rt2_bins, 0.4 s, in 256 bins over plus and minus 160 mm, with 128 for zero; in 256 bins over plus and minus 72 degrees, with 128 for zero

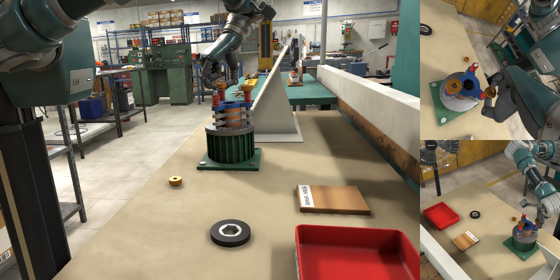R 468 -9 170, 0 -1 -100, -86 -51 0, 12, tips 17 28 107, 18 65 108, 6 44 64, -10 43 56, -22 41 51. Base. Camera 484 -772 264, -6 96 -28, 100 5 -7

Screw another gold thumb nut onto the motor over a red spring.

0 130 128 128 128 128 46 255 128 127 129 128 128 128 128 128 128 128 128 128 129 128 129 128 128 128
